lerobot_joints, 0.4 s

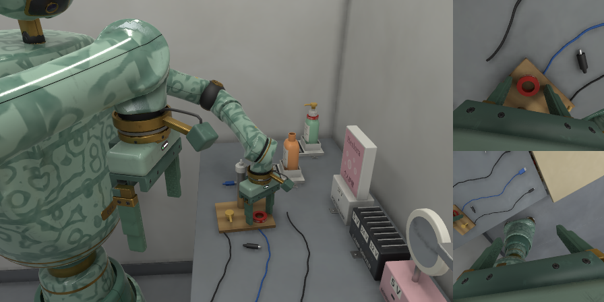R joints 118 52 -91 120 -112 120 -152, 401 -216 344, 0 0 -100, 0 -100 0, 110. L joints 65 41 -81 94 93 -95 -135, 476 217 26, 0 1 -100, -61 -79 -1, 66. Torso joints 315. Base. Camera 599 -565 637, -23 86 -46, 97 25 -3
{"right_j1.pos": 118.4, "right_j2.pos": 52.3, "right_j3.pos": -91.0, "right_j4.pos": 119.8, "right_j5.pos": -112.3, "right_j6.pos": 119.7, "right_j7.pos": -152.1, "right_grip.pos": 100, "left_j1.pos": 65.4, "left_j2.pos": 40.8, "left_j3.pos": -81.1, "left_j4.pos": 93.5, "left_j5.pos": 93.2, "left_j6.pos": -95.2, "left_j7.pos": -135.4, "left_grip.pos": 60, "t1.pos": 315.4, "forward.pos": 0.0, "left.pos": 0.0, "turn_left.pos": 0.0}

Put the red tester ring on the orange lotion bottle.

{"right_j1.pos": 118.4, "right_j2.pos": 52.3, "right_j3.pos": -91.0, "right_j4.pos": 119.8, "right_j5.pos": -112.3, "right_j6.pos": 119.7, "right_j7.pos": -152.1, "right_grip.pos": 100, "left_j1.pos": 65.5, "left_j2.pos": 40.7, "left_j3.pos": -81.0, "left_j4.pos": 93.4, "left_j5.pos": 93.4, "left_j6.pos": -95.3, "left_j7.pos": -135.5, "left_grip.pos": 29, "t1.pos": 315.4, "forward.pos": 0.2, "left.pos": 0.1, "turn_left.pos": 0.0}
